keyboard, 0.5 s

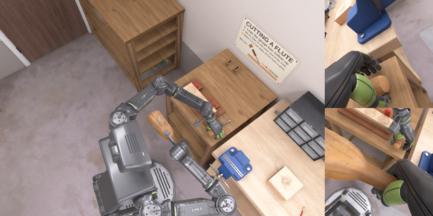R 38 1241 333, -41 91 0, 74 32 59, 0, tips 13 50 118, 20 40 121, 5 35 117, -11 44 118, -27 46 108. L 277 1403 466, -3 100 1, -71 -3 70, 60, tips 15 -9 124, 21 -84 125, 4 -84 125, -12 -85 121, -27 -84 111. Base. Camera 2278, -2 91 42, 100 2 0

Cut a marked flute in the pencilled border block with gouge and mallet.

L> d11 f1 w10 e12 l3 little 0 -1 0
